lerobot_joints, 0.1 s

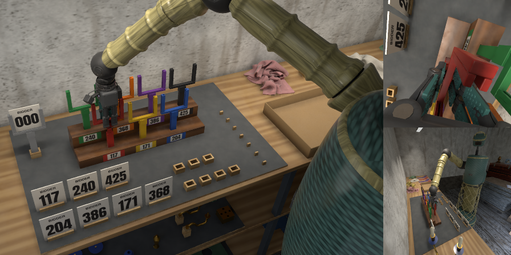R joints 114 3 10 72 -16 -43 134, 908 -184 179, 0 -1 -100, 85 -53 1, 17. Torso joints 830. Base. Camera 152 632 1121, 35 -67 -66, -85 -52 8
{"j1.pos": 114.2, "j2.pos": 3.4, "j3.pos": 9.7, "j4.pos": 72.5, "j5.pos": -15.6, "j6.pos": -43.0, "j7.pos": 134.1, "grip.pos": 16, "t1.pos": 829.8, "forward.pos": 0.0, "left.pos": 0.0, "turn_left.pos": 0.0}

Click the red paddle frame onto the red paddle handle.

{"j1.pos": 114.0, "j2.pos": 3.4, "j3.pos": 9.6, "j4.pos": 72.5, "j5.pos": -15.6, "j6.pos": -42.6, "j7.pos": 134.1, "grip.pos": 0, "t1.pos": 829.8, "forward.pos": 0.0, "left.pos": 0.0, "turn_left.pos": 0.0}
